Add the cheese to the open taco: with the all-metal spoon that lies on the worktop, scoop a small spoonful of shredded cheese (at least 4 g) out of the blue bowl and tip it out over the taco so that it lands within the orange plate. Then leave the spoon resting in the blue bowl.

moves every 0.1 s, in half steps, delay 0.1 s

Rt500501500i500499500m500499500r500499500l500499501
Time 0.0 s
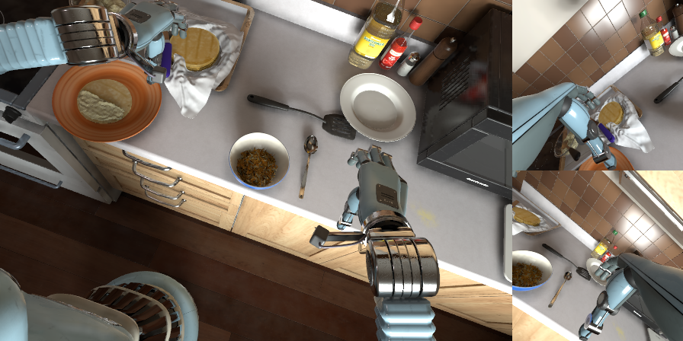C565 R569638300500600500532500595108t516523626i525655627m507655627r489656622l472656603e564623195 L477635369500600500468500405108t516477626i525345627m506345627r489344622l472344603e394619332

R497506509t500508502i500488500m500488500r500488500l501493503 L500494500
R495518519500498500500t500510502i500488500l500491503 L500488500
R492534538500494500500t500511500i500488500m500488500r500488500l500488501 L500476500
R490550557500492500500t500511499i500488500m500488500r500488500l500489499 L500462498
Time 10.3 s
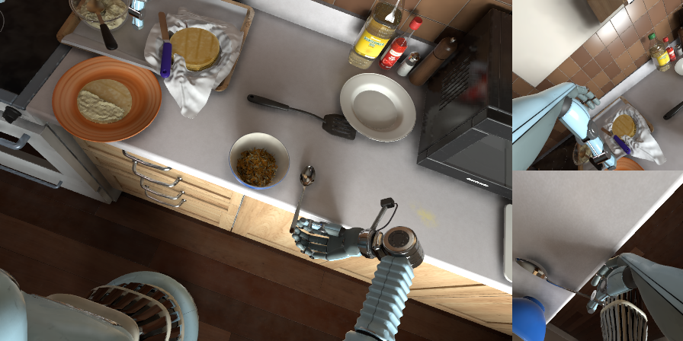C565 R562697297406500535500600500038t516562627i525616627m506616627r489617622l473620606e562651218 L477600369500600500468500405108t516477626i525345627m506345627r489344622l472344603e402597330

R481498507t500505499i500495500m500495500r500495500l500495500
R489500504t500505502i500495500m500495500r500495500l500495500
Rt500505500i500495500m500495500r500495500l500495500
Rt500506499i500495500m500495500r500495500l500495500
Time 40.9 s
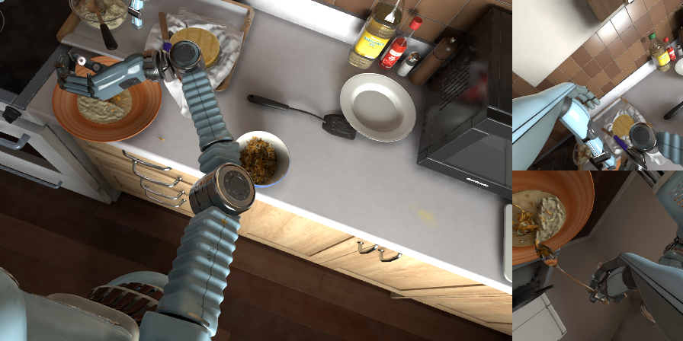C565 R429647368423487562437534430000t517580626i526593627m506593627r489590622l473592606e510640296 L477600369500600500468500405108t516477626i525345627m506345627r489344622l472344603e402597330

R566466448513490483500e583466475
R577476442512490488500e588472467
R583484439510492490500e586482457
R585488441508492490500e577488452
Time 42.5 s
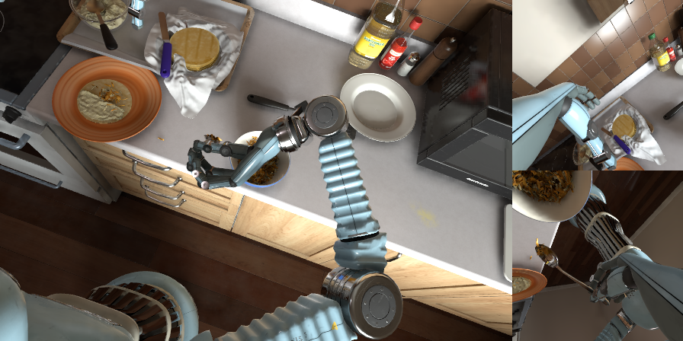C565 R499641316409500542471572437000t517580626i526593627m506593627r489590622l473592606e563626250 L477600369500600500468500405108t516477626i525345627m506345627r489344622l472344603e402597330

R582518445510492488500
R577520450508492490500
R558516461507494493500
R536510475505496493500
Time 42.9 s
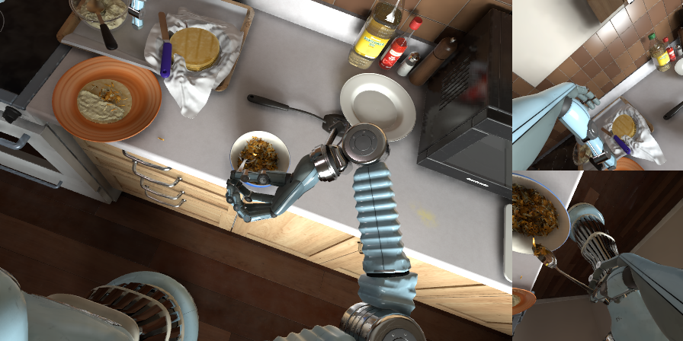C565 R518646304407505537481578441000t516580626i527592626m506593627r489590622l473592606e567623237 L477600369500600500468500405108t516477626i525345627m506345627r489344622l472344603e402597330

R518504489
R506502497
hold
hold
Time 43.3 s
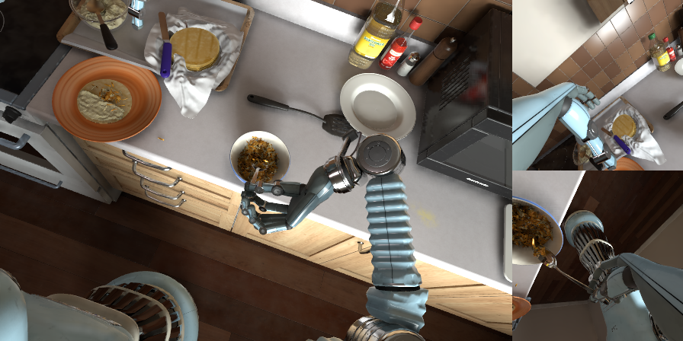C565 R523647300407507535484580442000t516580626i527592626m506593627r489590622l473592606e567621233 L477600369500600500468500405108t516477626i525345627m506345627r489344622l472344603e402597330

hold
hold
R500510502494502501500
R501522504486504502500i493484493
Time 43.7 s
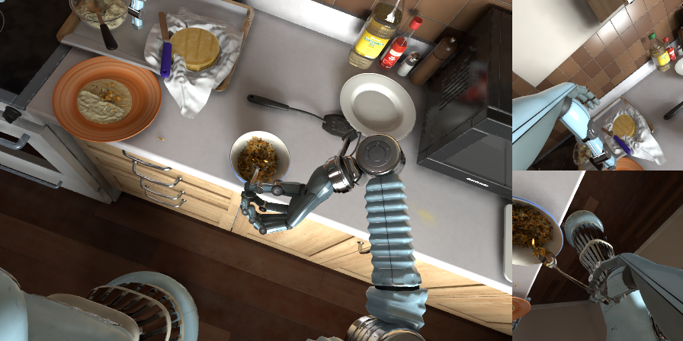C565 R523647300407507535485580442000t516580626i527592626m506593627r489590622l473592606e567621233 L477600369500600500468500405108t516477626i525345627m506345627r489344622l472344603e402597330

R504536510481506505500
R509546515479504508500
R509548517485502505500
R507542515492500501500
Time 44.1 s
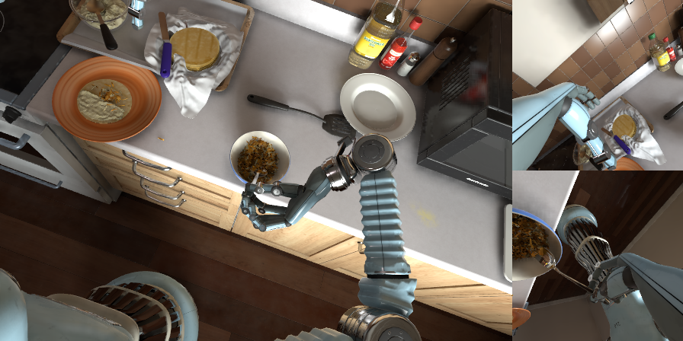C565 R524655303407508537479571432000t516580626i528591626m506593627r489591622l473592606e566626238 L477600369500600500468500405108t516477626i525345627m506345627r489344622l472344603e402597330

R509536515
R511530516504500497500
R509522519510502496500
R505516519515502493500
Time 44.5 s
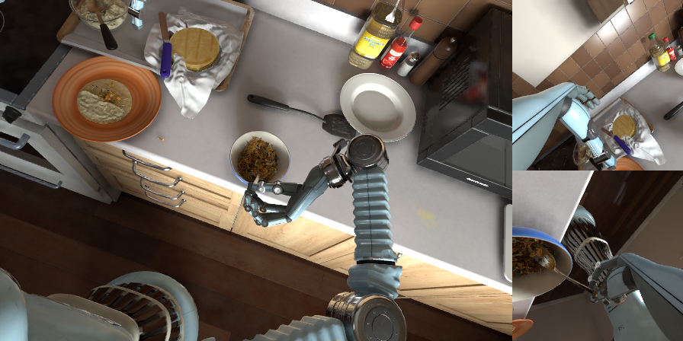C565 R526664306407509537479569430000t516579626i528591626m506593627r489591622l473592606e565631243 L477600369500600500468500405108t516477626i525345627m506345627r489344622l472344603e402597330

R502520510523500490500
R498526498531500489500
R496528490532500488500
R496526489534500488500
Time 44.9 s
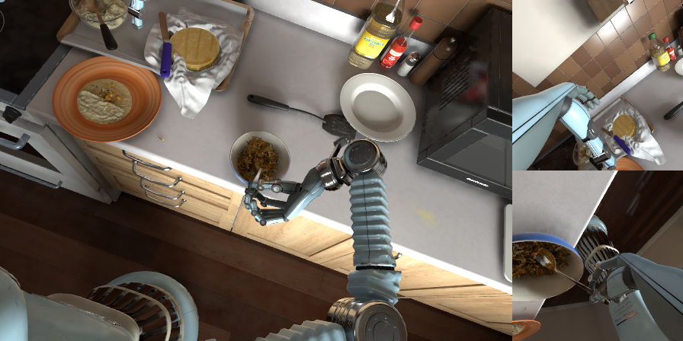C565 R527669309408508538484581443000t516579626i528591626m506592627r489591622l473592606e566632239 L477600369500600500468500405108t516477626i525345627m506345627r489344622l472344603e402597330

R495520493532502488500t503521491i493484493
R495512497527502489500
R495500497519500493500
R491488495e503482481
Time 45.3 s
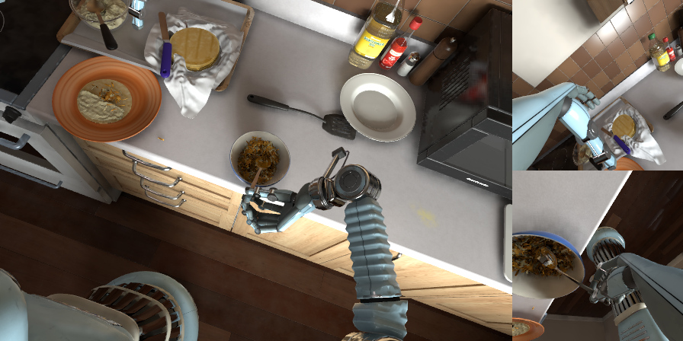C565 R526673307409507541491593464000t516580626i525592627m505592627r489590622l473592606e567630227 L477600369500600500468500405108t516477626i525345627m506345627r489344622l472344603e402597330

R484478489496500503500t504520491i497484493m500493497
R479472483485500505500
R482470487473500509500
R487470496468500512500i500485495r500498499
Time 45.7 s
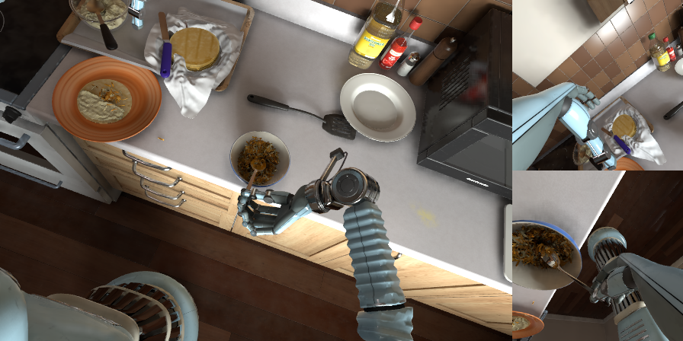C565 R523670306409506541491593465000t516580626i522593627m505592627r489590622l473592606e568627226 L477600369500600500468500405108t516477626i525345627m506345627r489344622l472344603e402597330

R492482503468498512500
R495496509473498511500
R500512512
R502524512504500499500
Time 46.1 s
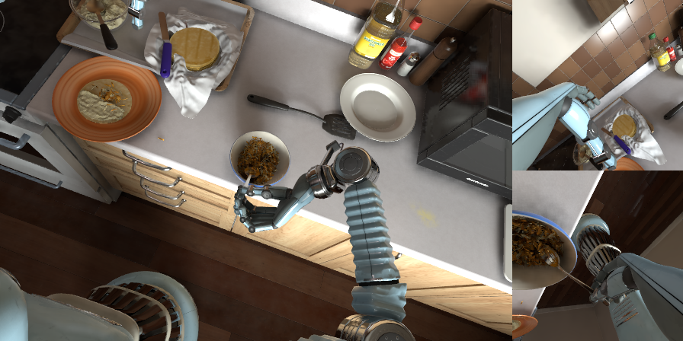C565 R521665305408508538484581444000t516580626i522593627m506592627r489589621l473592606e567629235 L477600369500600500468500405108t516477626i525345627m506345627r489344622l472344603e402597330

R506528509515500493500
R507526507523500492500
R507522505525500492500
R506518501525500492500
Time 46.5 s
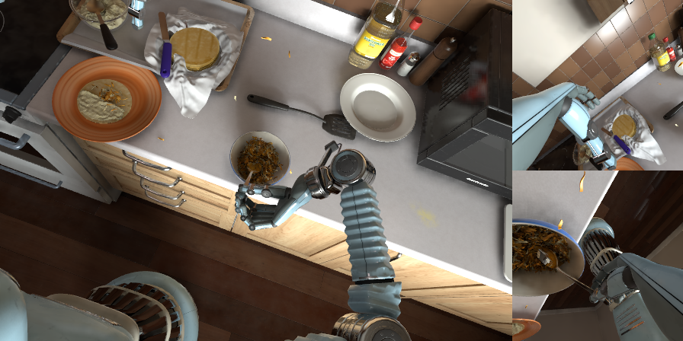C565 R522671308408508539486586450000t516580626i522592627m506592627r489590622l473592606e567631234 L477600369500600500468500405108t516477626i525345627m506345627r489344622l472344603e402597330

R506514501523502492500
R506508501519502493500
R504504501515500493500
R504500501515500493500
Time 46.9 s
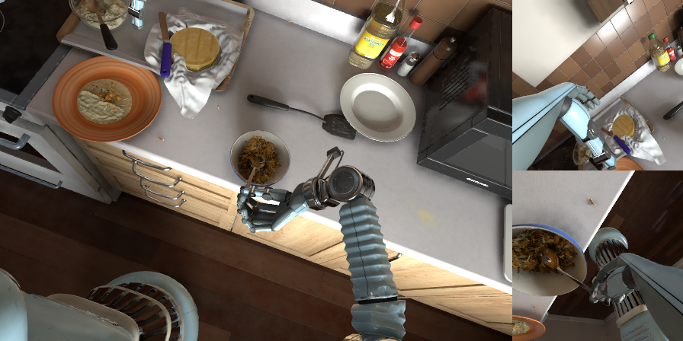C565 R523674308409506541491594466000t516580626i522593627m506592627r489589621l473592606e567630227 L477600369500600500468500405108t516477626i525345627m506345627r489344622l472344603e402597330

R502500502513500496500
R502500502513500496500t502520491i499484493r500499500
R503500504515500495500
R502500502515500493500
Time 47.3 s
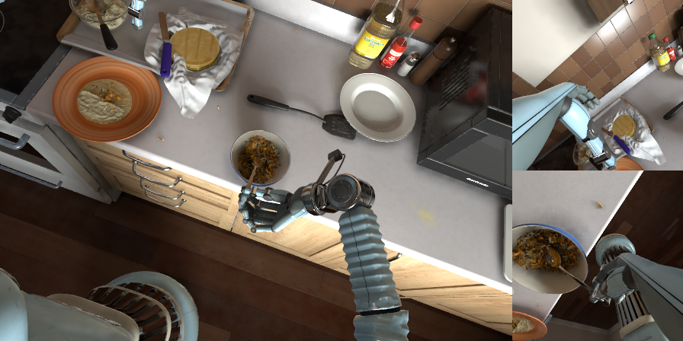C565 R524674309409506541495597477000t516580626i521593627m506592627r489588621l473592606e568629223 L477600369500600500468500405108t516477626i525345627m506345627r489344622l472344603e402597330

R502502500517500493500i503486494r500499500
R500504498519500495500
R497506496523500492500
R499508496527500489500t501519491i496483493m500494497
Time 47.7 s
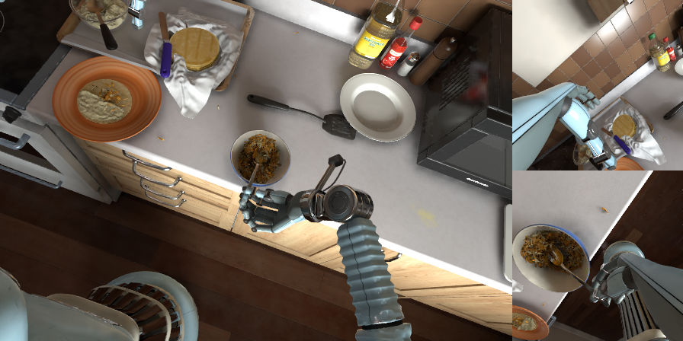C565 R525675309409505541499599488000t516581626i523594627m505592627r489588621l473592606e568627218 L477600369500600500468500405108t516477626i525345627m506345627r489344622l472344603e402597330

R499510494529500491500
R499506492531500491500
R496500490527500489500
R494492487523500490500
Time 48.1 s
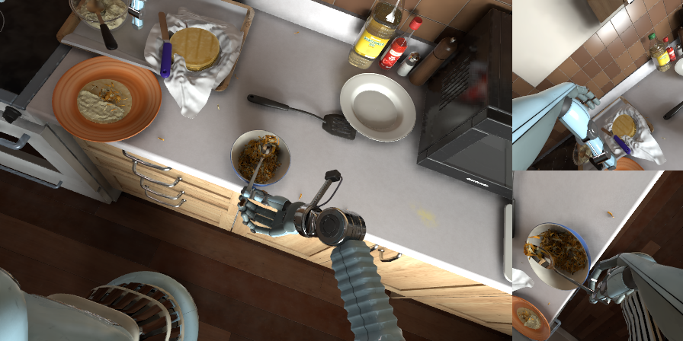C565 R524677308409502542508599512000t517579627i528590626m506592627r489590622l473592606e567624209 L477600369500600500468500405108t516477626i525345627m506345627r489344622l472344603e402597330

R493482485515502495500
R493478485508500499500
R496486490
R500496498500500500500
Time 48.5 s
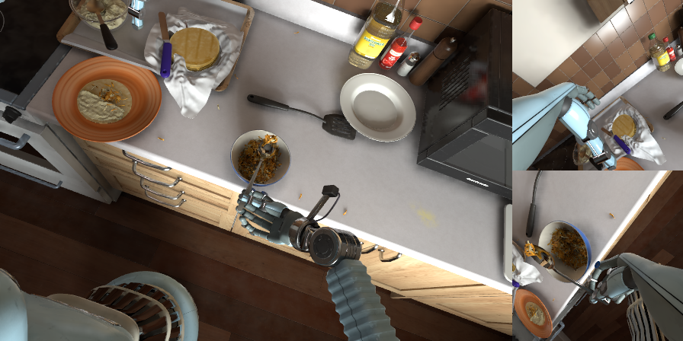C565 R523674305410501543512597523000t517579627i528590626m506592627r489590622l473592606e566616203 L477600369500600500468500405108t516477626i525345627m506345627r489344622l472344603e402597330

hold
Rr500496498
hold
hold
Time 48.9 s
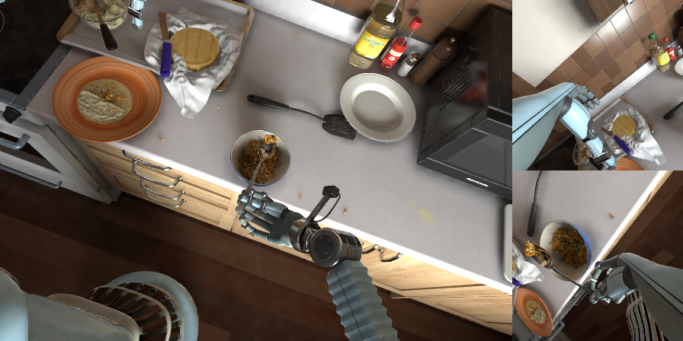C565 R523673305410501543512596523000t517579627i528590626m506592627r489590622l473592606e566615203 L477600369500600500468500405108t516477626i525345627m506345627r489344622l472344603e402597330

hold
hold
hold
Rt501522490i493486493m500495498
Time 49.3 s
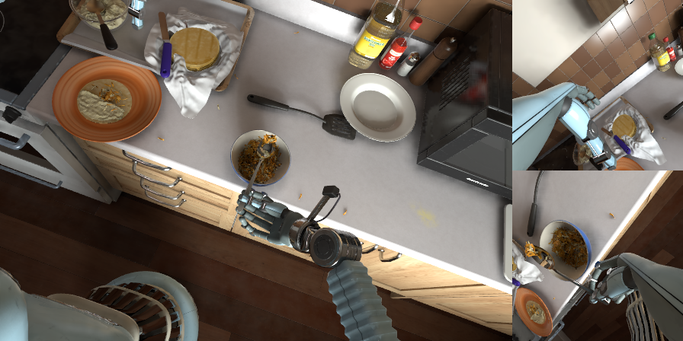C565 R523673305410501543512596523000t517579627i528590626m506592627r489590622l473592606e566615203 L477600369500600500468500405108t516477626i525345627m506345627r489344622l472344603e402597330

hold
R492486499497496505500
R482470499492492510500i498486495
R465464508489486508500
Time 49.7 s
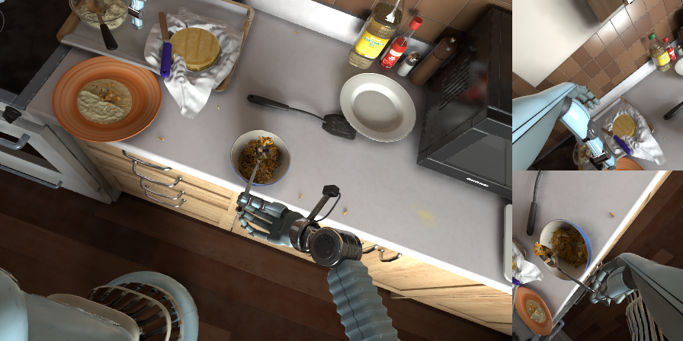C565 R523673305409501542512597523000t516580626i523592627m506592627r489589621l473592606e566616203 L477600369500600500468500405108t516477626i525345627m506345627r489344622l472344603e402597330

R447468519487480508500
R438478529491478506500i493484493
R435490536498476502500
R432496538502474500500
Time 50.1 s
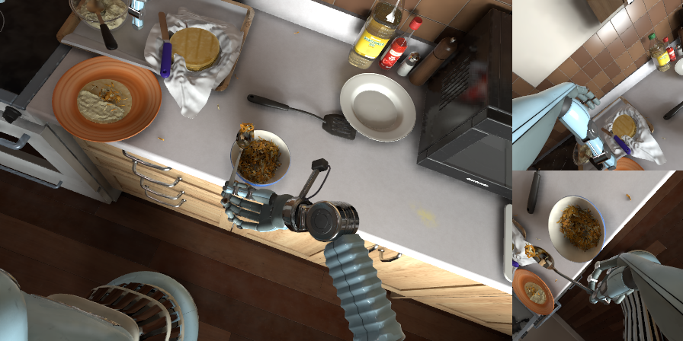C565 R512665308404498529502599515000t516579626i528591627m506592627r489590622l473592606e568624214 L477600369500600500468500405108t516477626i525345627m506345627r489344622l472344603e402597330

R432500542504476499500i495485494
R428500543504482499500
R422500542502486500500
R416500541500488498500
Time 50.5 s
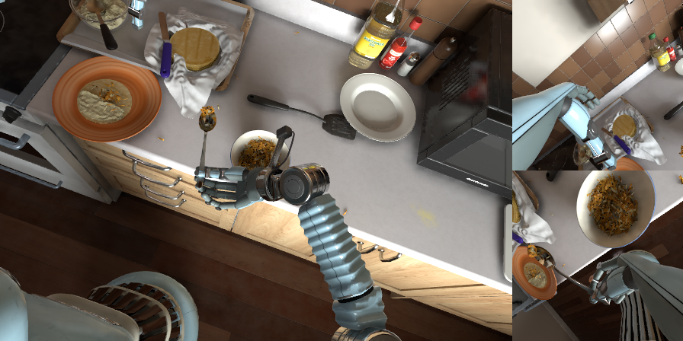C565 R496665316401498512500599516000t516579626i527591627m506592627r489590621l473592606e566635233 L477600369500600500468500405108t516477626i525345627m506345627r489344622l472344603e402597330

R411502540498492498500i494485493r500496498
R410506540498494500500
R408508540500494500500
R408512540500496500500i497485494
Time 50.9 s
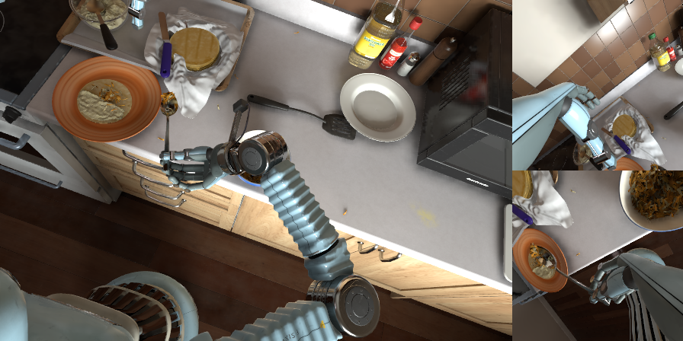C565 R477666325400498503499599515000t516580626i524592627m506592627r489589621l473592606e559641252 L477600369500600500468500405108t516477626i525345627m506345627r489344622l472344603e402597330

R409514538500496500500
R411518538500496498500
R411520540500496498500i494484493
R423524536496496501500
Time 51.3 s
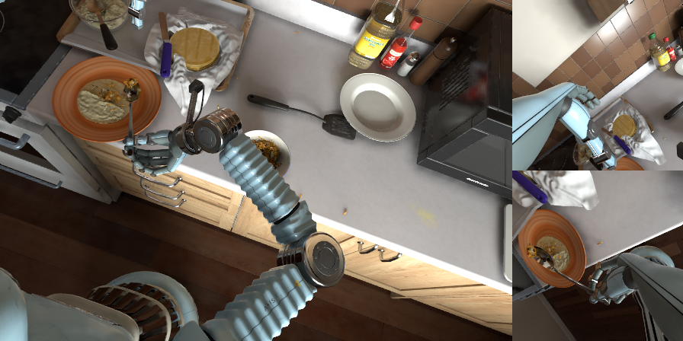C565 R456669334400499499499599514000t516579626i527591627m506592627r489590621l473592606e548645270 L477600369500600500468500405108t516477626i525345627m506345627r489344622l472344603e402597330

R438526529490494504500
R458518517481498507500i496485494r500497499
R474504504474506513500e475504519
R481494495470512513500
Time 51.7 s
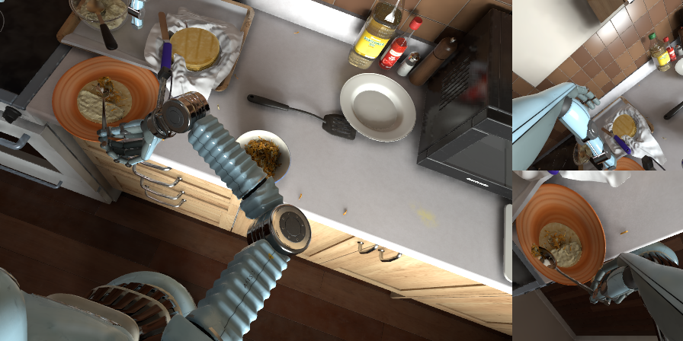C565 R442674340400496495496600505000t516579626i525592627m506592627r489589621l473592606e535648281 L477600369500600500468500405108t516477626i525345627m506345627r489344622l472344603e402597330

R483488495468512514500t502521490i493484492
R484484499468512514500
R486482502468512514500
R489480504468510514500i497485494
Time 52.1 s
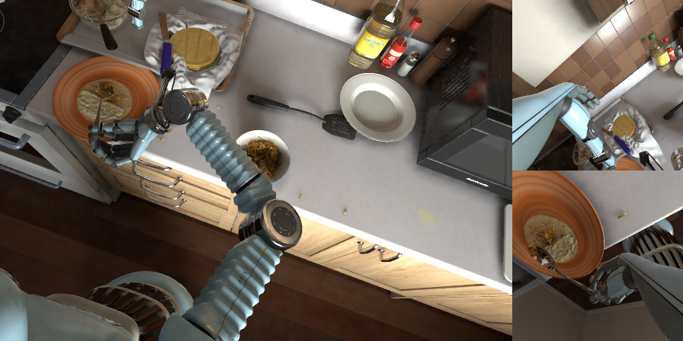C565 R438671340401486506485597482000t516579626i524591626m506592627r489590621l473592606e532649283 L477600369500600500468500405108t516477626i525345627m506345627r489344622l472344603e402597330

R491480506468510514500i498486495
R493480507468510514500
R494478511468510514500
R496478515468510516500i493484493
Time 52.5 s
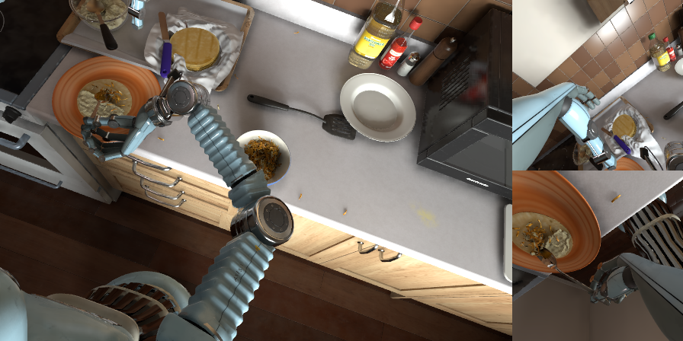C565 R436667342404479517474589462000t515580626i525592627m506592627r489589621l473592606e528650285 L477600369500600500468500405108t516477626i525345627m506345627r489344622l472344603e402597330

R496478515468510516500
R499478518468510516500
R499474520470510515500i496485494
R502474524470510515500
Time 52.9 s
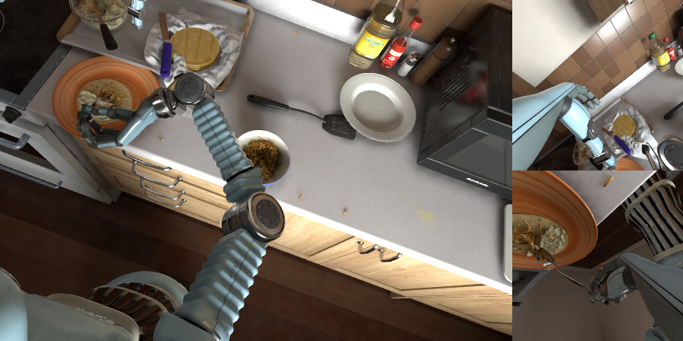C565 R436661346409473532459571442000t515579626i524591627m506592627r489590621l473592606e524650287 L477600369500600500468500405108t516477626i525345627m506345627r489344622l472344603e402597330

R502474526468510516500
R505476528468512516500i498486494
R505476528468512514500
R509478531468510514500
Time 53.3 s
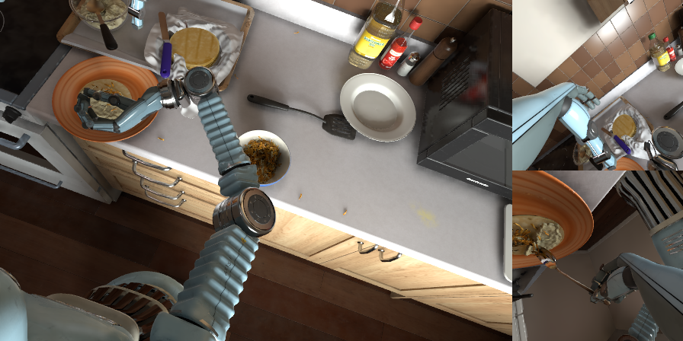C565 R436656353415473546447549431000t515580626i523592627m506592627r489589621l473592606e520650289 L477600369500600500468500405108t516477626i525345627m506345627r489344622l472344603e402597330

R510480533468510516500
R510484535468510516500
R510484535468510514500
R512488536468510514500
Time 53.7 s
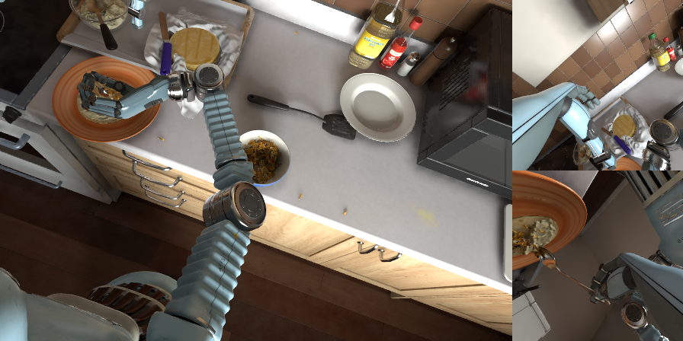C565 R439652361422477558437524426000t515580626i524592627m506592627r489589621l473592606e514649292 L477600369500600500468500405108t516477626i525345627m506345627r489344622l472344603e402597330

R512490536470510513500
R512494532474508513500
R510496525477508510500
R505498515487506506500
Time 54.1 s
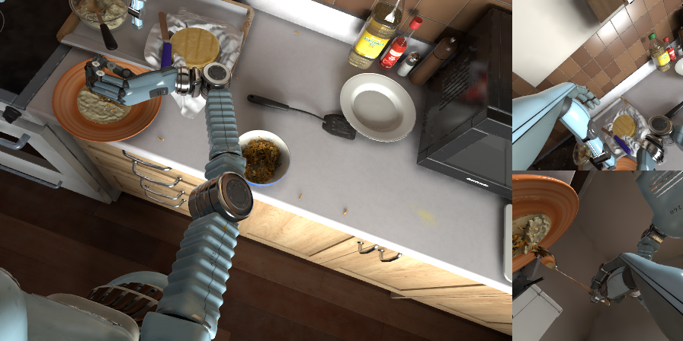C565 R442650369428484568432500427000t515580626i524592627m506592627r489589621l473592606e508646295 L477600369500600500468500405108t516477626i525345627m506345627r489344622l472344603e402597330

hold
R500498500500500500500
hold
R500500498
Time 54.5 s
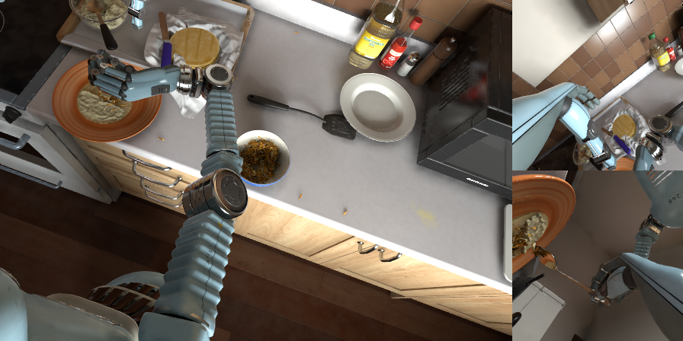C565 R443650371430486570430493429000t515580626i524592627m506592627r489589621l473592606e506645296 L477600369500600500468500405108t516477626i525345627m506345627r489344622l472344603e402597330

hold
hold
hold
hold
R496490490507496495500
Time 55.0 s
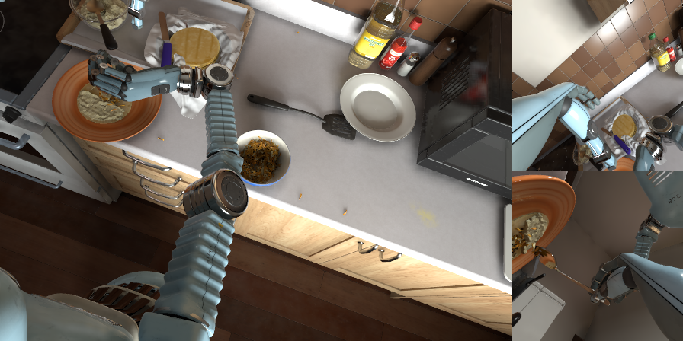C565 R443650371430486570430493429000t515580626i524592627m506592627r489589621l473592606e506645295 L477600369500600500468500405108t516477626i525345627m506345627r489344622l472344603e402597330

R493482481516492487500
R491476473521490482500
R492476467525488479500
R494478463527486479500e537478494
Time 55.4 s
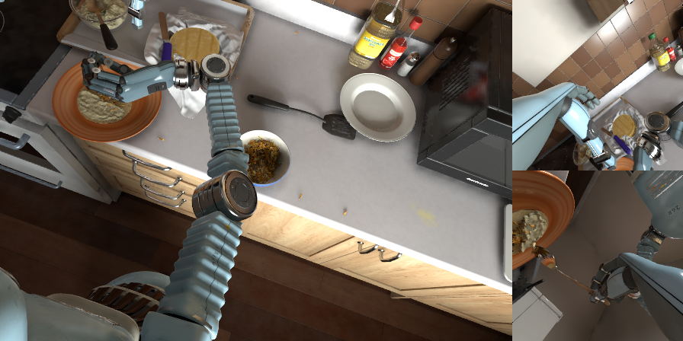C565 R441647368426486565433507426000t515580626i524592627m506592627r489589621l473592606e510644295 L477600369500600500468500405108t516477626i525345627m506345627r489344622l472344603e402597330

R496482464527486479500
R500486464525486479500
R500490464525486479500
R502494463525486479500
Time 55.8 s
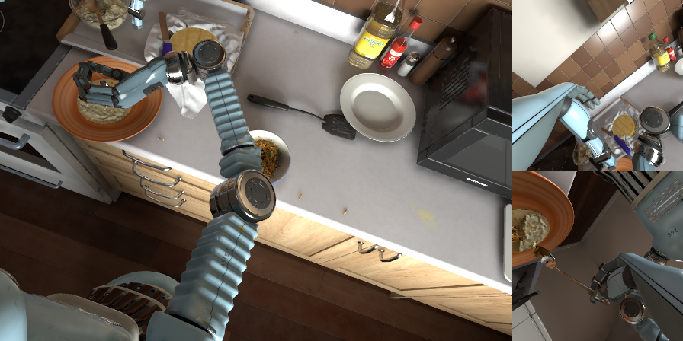C565 R440643358416487553446535424000t515580626i524592627m506592627r489589621l473592606e518640294 L477600369500600500468500405108t516477626i525345627m506345627r489344622l472344603e402597330

R503498461525486477500
R505502461525486477500
R510504462527486479500
R514508461527484479500
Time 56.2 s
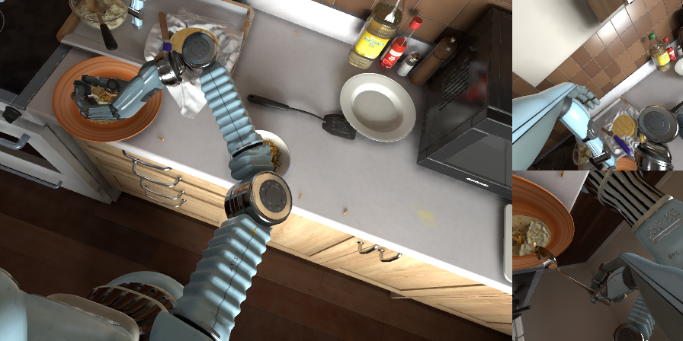C565 R440643350410492544460555427000t515580626i524592627m506592627r489589621l473592606e524636292 L477600369500600500468500405108t516477626i525345627m506345627r489344622l472344603e402597330

R517510458525486479500
R525510457525486479500
R537510457525486481500
R557506456522490484500
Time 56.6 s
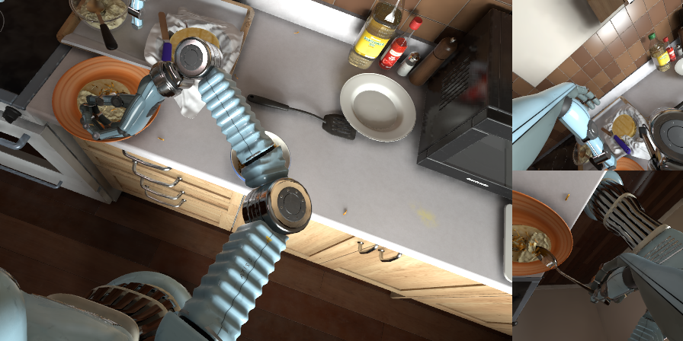C565 R444646341406499533477574437000t515580626i524592627m506592627r489589621l473592606e532632288 L477600369500600500468500405108t516477626i525345627m506345627r489344622l472344603e402597330

R579500454514492487500
R591496454509494492500
R596494457507496495500
R596494459505496495500
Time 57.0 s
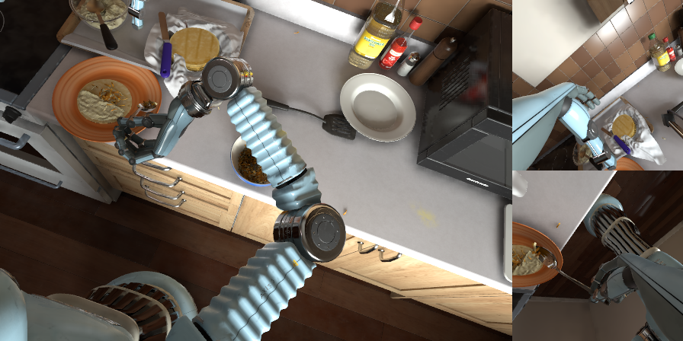C565 R463646329404505527489584447000t515580626i524592627m506592627r489589621l473592606e545631278 L477600369500600500468500405108t516477626i525345627m506345627r489344622l472344603e402597330

R597494461
R597496463500498500500
R599498463500498500500
R599500463
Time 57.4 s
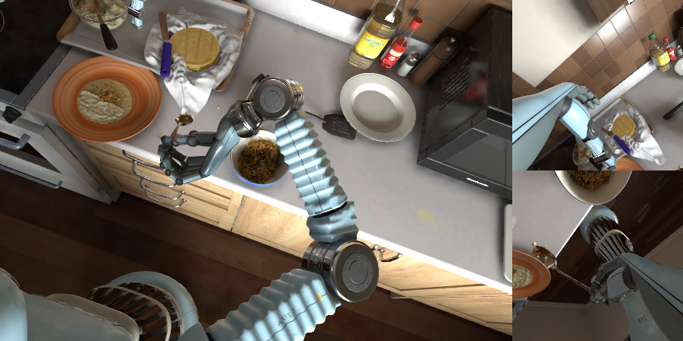C565 R485646321404506526491586449000t515580626i524592627m506592627r489589621l473592606e556629264 L477600369500600500468500405108t516477626i525345627m506345627r489344622l472344603e402597330

R599502463
R599502463
R599504463
R597508465
